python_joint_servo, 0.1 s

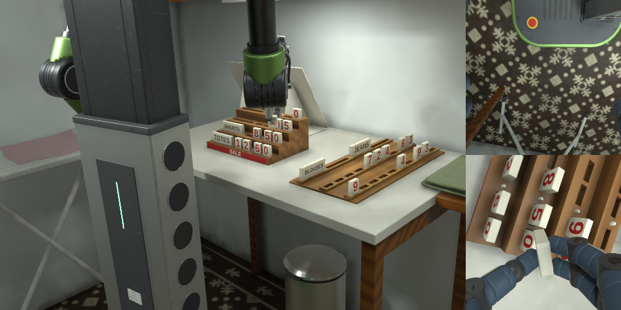R joints -29 4 101 7 -112 11, 479 14 1009, 46 25 -85, 82 25 52, 5, tips 0 -11 144, 12 11 147, -12 12 146. L joints -4 -34 89 -1 -93 -1, 92 221 773, 3 0 -100, -100 9 -3, 126, tips 0 75 145, 12 -74 147, -12 -74 147. Torso joints 816. Base. Camera -773 -784 1398, 75 58 -33, 59 -80 -7
right.servo_j([-0.506, 0.067, 1.757, 0.125, -1.957, 0.191])
right.gripper.move(0.005)
right.move_thumb(0.000, -0.011, 0.144)
right.move_index(0.012, 0.011, 0.147)
right.move_middle(-0.012, 0.012, 0.146)
left.servo_j([-0.072, -0.601, 1.553, -0.012, -1.624, -0.019])
left.gripper.move(0.126)
left.move_thumb(0.000, 0.075, 0.145)
left.move_index(0.012, -0.074, 0.147)
left.move_middle(-0.012, -0.074, 0.147)
torso.move(0.816)
base.move(0.000, 0.000, 0.000)

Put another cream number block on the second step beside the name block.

right.servo_j([-0.578, 0.206, 1.621, 0.250, -1.941, 0.499])
right.gripper.move(0.000)
right.move_thumb(0.000, 0.016, 0.128)
right.move_index(0.012, -0.014, 0.134)
right.move_middle(-0.012, -0.010, 0.135)
